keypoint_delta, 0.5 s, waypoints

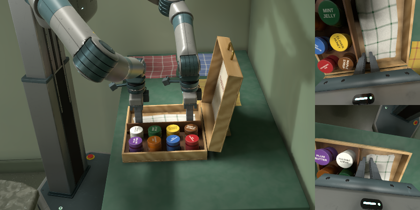R -119 923 1336, 0 100 0, 1 0 100, 14. L 76 924 1334, 0 100 0, 1 0 100, 15. Base. Camera 1751, -3 52 85, 100 5 0

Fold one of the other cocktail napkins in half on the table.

R500480501500499499500499499 L499480500501500500501500500 B500500500
